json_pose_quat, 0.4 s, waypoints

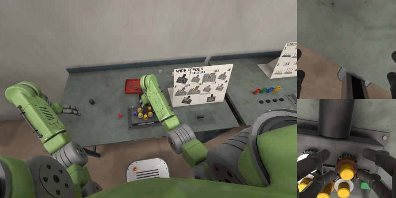R 491 -66 102, 0 0 -100, 16 -99 0, 46, tips 18 -31 147, 18 31 147, -18 24 147, -18 -24 146. L 419 423 205, 0 0 -100, 49 -87 0, 126, tips 18 74 147, 18 -74 147, -18 -74 147, -18 74 147. Base. Head -8 58. Camera 101 -8 825, 52 -8 -85, -14 -99 0
{"right": {"position": [0.491, -0.066, 0.102], "rotation": [0.000, 0.997, 0.079, 0.000], "gripper": 0.046, "thumb": [0.018, -0.031, 0.147], "index": [0.018, 0.031, 0.147], "middle": [-0.018, 0.024, 0.147], "ring": [-0.018, -0.024, 0.146]}, "left": {"position": [0.419, 0.423, 0.205], "rotation": [0.000, 0.968, 0.252, 0.000], "gripper": 0.126, "thumb": [0.018, 0.074, 0.147], "index": [0.018, -0.074, 0.147], "middle": [-0.018, -0.074, 0.147], "ring": [-0.018, 0.074, 0.147]}, "base": [0.000, 0.000, 0.000], "head": [-0.141, 1.012]}

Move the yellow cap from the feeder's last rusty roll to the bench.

{"right": {"position": [0.490, -0.067, 0.098], "ring": [-0.018, -0.025, 0.146]}, "head": [-0.143, 1.009]}
